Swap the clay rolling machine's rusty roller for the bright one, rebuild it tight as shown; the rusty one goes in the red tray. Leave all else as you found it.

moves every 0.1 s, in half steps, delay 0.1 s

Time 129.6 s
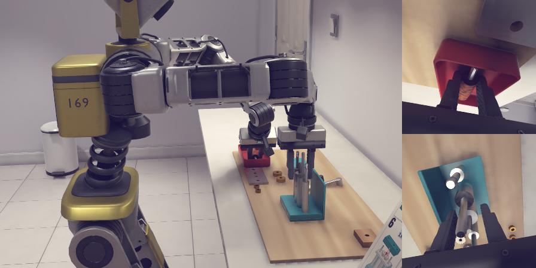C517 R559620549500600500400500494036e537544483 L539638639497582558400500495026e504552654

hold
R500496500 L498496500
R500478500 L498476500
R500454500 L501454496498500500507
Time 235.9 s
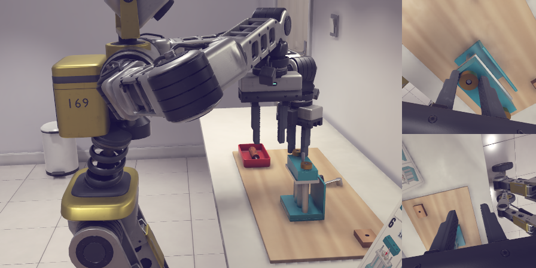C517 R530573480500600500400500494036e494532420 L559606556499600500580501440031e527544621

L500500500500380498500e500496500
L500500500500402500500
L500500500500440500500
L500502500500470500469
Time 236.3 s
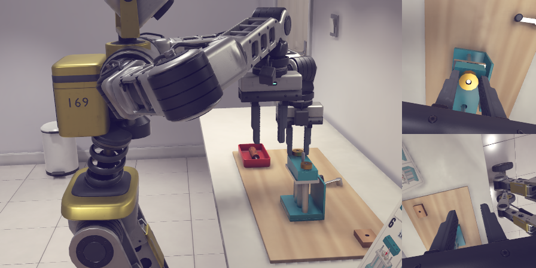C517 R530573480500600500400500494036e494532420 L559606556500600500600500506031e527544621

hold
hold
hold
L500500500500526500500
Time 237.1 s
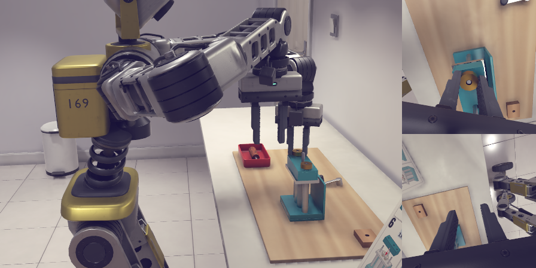C517 R530573480500600500400500494036e494532420 L559607556500600500589500454025e527544621

L500500500500618500500e500500500
L500500500500620502500
L500500500500620502500
L500500500500618502500e500496498
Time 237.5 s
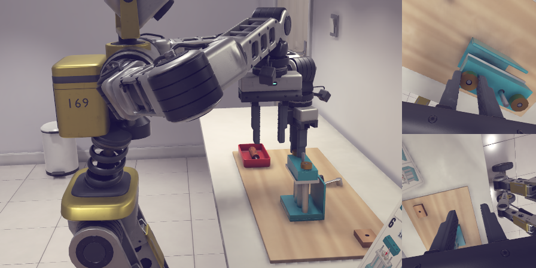C517 R530573480500600500400500494036e494532420 L559607556500600500519500402025e527545621

L500500500500618502500
L500500500500620502500
L500500500500620502500
L500500500500618500500e500500500
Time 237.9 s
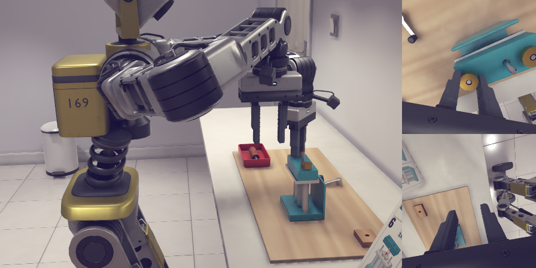C517 R530573480500600500400500494036e494532420 L559607556500600500427500432025e526546621

L500500500500618500500
L500500500500620502500
L500500500500620502500e501496496
L500500500500618500500
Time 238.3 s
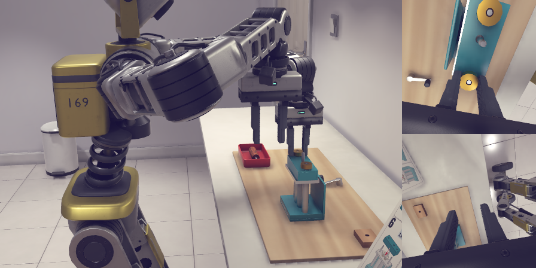C517 R530573480500600500400500494036e494532420 L559607556500600500401500515025e526545621

L500500500500618500500
L500500500500620500500
L500500500500620500500
L500500500502618500500e501498496
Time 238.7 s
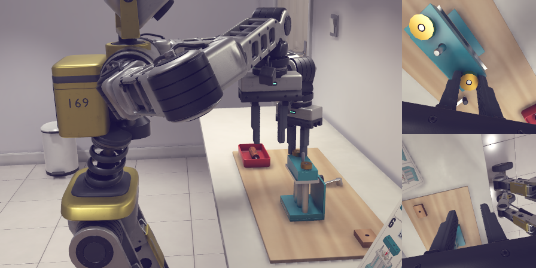C517 R530573480500600500400500494036e494532420 L559607556500600500441500581025e526546621

L500500500502618500500
L500500500500618500500
L500500500500620500500e502498499
L500500500502594500500
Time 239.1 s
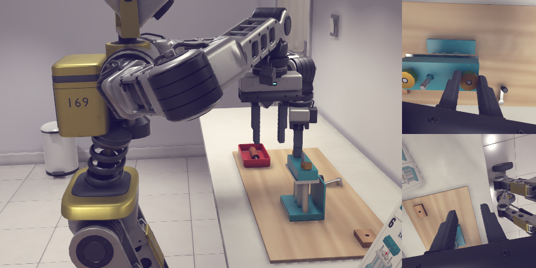C517 R530573480500600500400500494036e494532420 L559607556500600500537500593025e526546621

L500500500502544500500
hold
hold
L500500500500500500510
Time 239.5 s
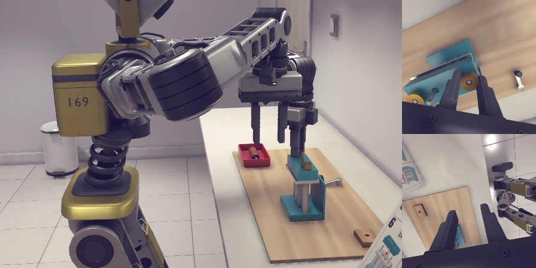C517 R530573480500600500400500494036e494532420 L559607556500600500554500584025e526546621

L500500500500500500506
hold
hold
L500500500502492500500
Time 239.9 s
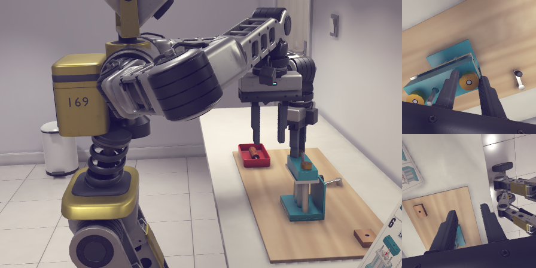C517 R530573480500600500400500494036e494532419 L558607556500600500554500584031e526546621

L502500500500450500500
Re498500500 L500500500500406500500e500496500
L500500500500386500500
L500498500500382500500
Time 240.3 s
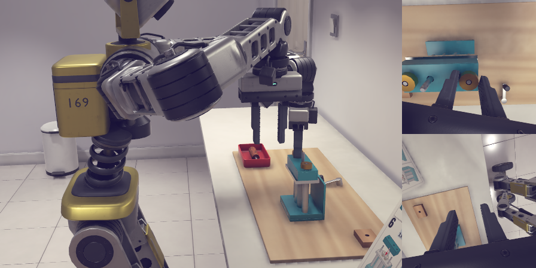C517 R530573480500600500400500494036e493532420 L559607556500600500498500600031e527546621

L500500500500380500500e500500500
L500500500500380500500
L500500500500382500500
L500500500502382500500e499498498
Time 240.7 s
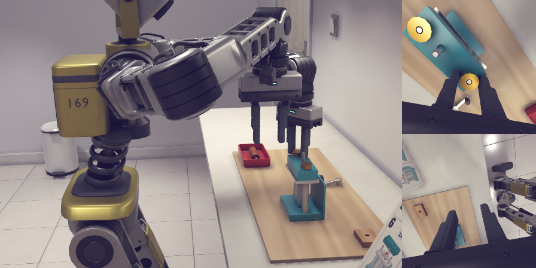C517 R530573480500600500400500494036e494532420 L559607556500600500420500561031e526546621

L500500500502382500500
L500500500500382500500e500494500
L500500500500380498500
L500500500500380498500
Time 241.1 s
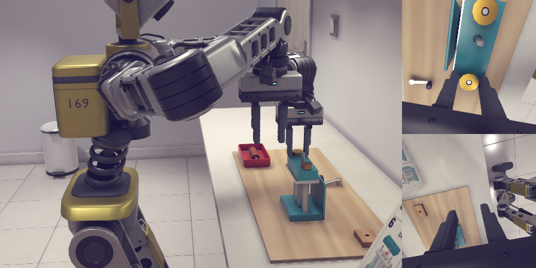C517 R530573480500600500400500494036e494532420 L559607556500600500403500475031e527545621

L500500500500382500500e500496498
L500500500500382500500
L500500500500382500500
L500500500500384500500
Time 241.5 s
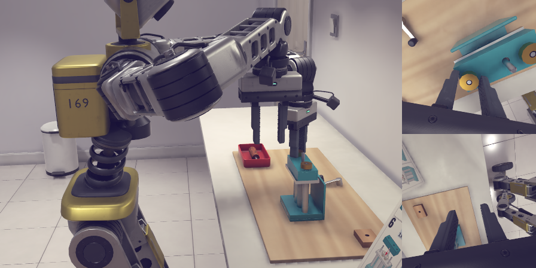C517 R530573480500600500400500495036e494532420 L559607556500600500459500409031e527545621

L502500500500394500500e500494498
L500500500500412500500
L500500500500448500500
L498500500500482500469
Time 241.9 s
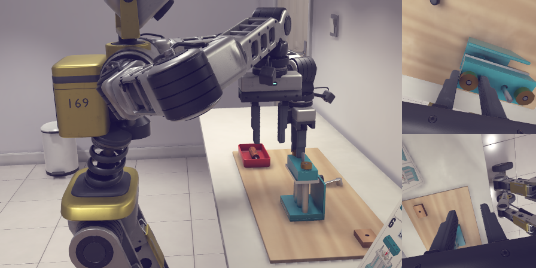C517 R530573480500600500400500494036e494532420 L559607556500600500520501402031e527545621

L500500500
hold
hold
L500500500500508500500
L500500500500546500500
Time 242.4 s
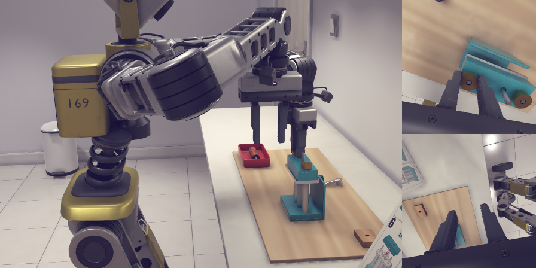C517 R530573480500600500400500494036e494532420 L559607556500600500521501402025e527545621

L500500500500586500500
L500500500500604500500
L500500500500608500500e500500500
L500500500500610502500
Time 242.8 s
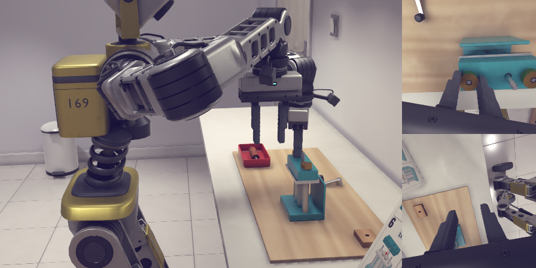C517 R530573480500600500400500494036e494532420 L559607556500600501468501405025e527546621

L500500500500610502500e500496498
L500500500500608502500
L500500500500608502500
L500500500500608502500
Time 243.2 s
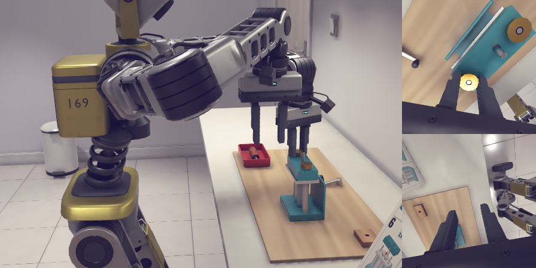C517 R530573480500600500400500494036e494532420 L559607556500600500409500459025e527545621

L500500500500608502500e500498498
L500500500500608502500
L500500500500608502500
L500500500500610502500
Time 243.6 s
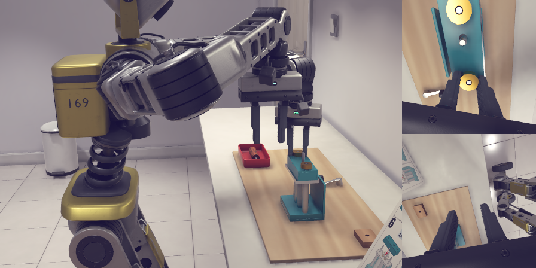C517 R530573480500600500400500494036e494532420 L559607556500600500412500548025e526546621

L500500500501610502500e501498496
L502500500502608500500
L502500500500608500500
L502500500500608500500e502500499
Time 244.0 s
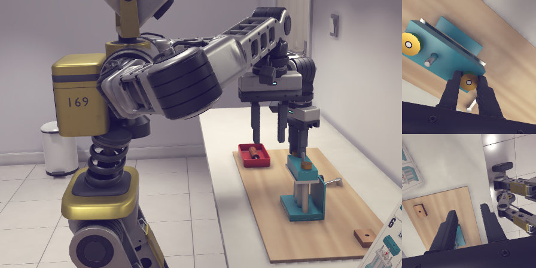C517 R530573480500600500400500494036e493531420 L558607556500600500466500594025e526546621

L502500500500602500500
L502500500500564500500
L502500500500524500500
hold
